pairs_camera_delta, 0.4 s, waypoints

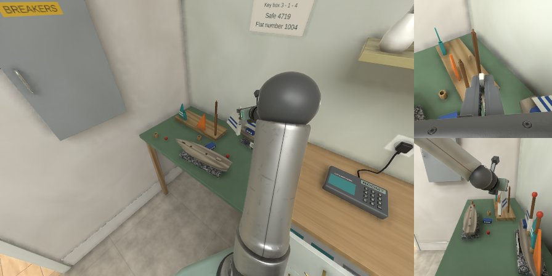R 171 -142 823, -36 -25 90, 92 -26 29, 4. Head -19 41. Camera 1525, 0 -75 -66

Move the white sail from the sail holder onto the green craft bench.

position x=+0 y=+66 z=+59 grip=-4 | head pan=-0.1 tilt=+0.0
